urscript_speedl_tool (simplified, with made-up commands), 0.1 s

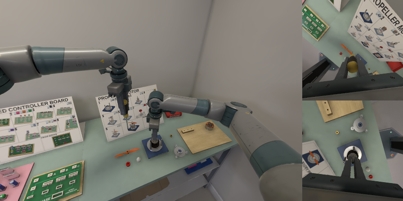R 23 569 447, 0 100 0, -15 0 -99, 11. L -132 380 459, 0 100 0, 27 0 96, 29. Base. Camera 667, 0 57 82, 100 0 0

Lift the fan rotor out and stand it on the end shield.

right: speedl(in_tool([0.000, 0.000, 0.000, 0.00, 0.00, 0.00]), a=5)
right: rq_move(255)
left: speedl(in_tool([0.000, 0.000, 0.000, 0.00, 0.00, 0.00]), a=5)
left: rq_move(218)
set_base([0.000, 0.000, 0.00])
